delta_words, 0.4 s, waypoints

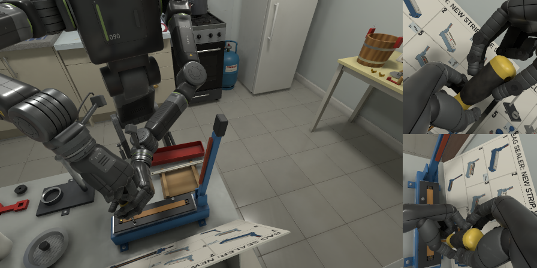R -195 411 258, -19 98 2, 94 18 -29, 25, tips 15 25 124, 23 66 125, 6 63 126, -10 43 56, -22 42 51. L -212 470 238, -56 17 -81, -82 0 57, 9, tips 15 -35 124, 24 -58 125, 7 -58 125, -10 -40 66, -22 -39 60. Base. Camera 659, -1 68 74, 100 1 0

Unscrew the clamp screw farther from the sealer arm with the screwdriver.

R left 1 down 2 away 1 tipaway 1 ccw 47 tipleft 1 close 15t499515496i499495499m500492497r499499500l501499501 L right 0t500500500i500500500r500500500l500500500
